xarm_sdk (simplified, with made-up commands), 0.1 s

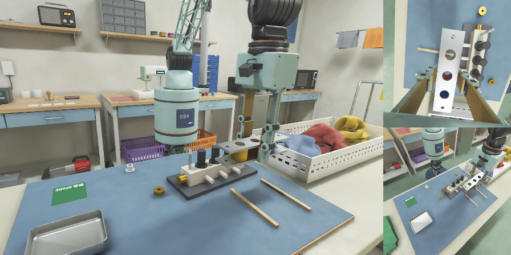R 869 -180 146, -2 0 -100, -100 -3 2, 51. Base. Camera 1240 -587 354, -83 47 -29, 49 87 3
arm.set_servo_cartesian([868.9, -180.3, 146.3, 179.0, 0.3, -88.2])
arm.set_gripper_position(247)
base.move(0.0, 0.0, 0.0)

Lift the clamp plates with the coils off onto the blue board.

arm.set_servo_cartesian([891.1, -171.1, 110.3, 180.1, 0.1, -89.7])
arm.set_gripper_position(200)
base.move(0.0, 0.1, 0.0)
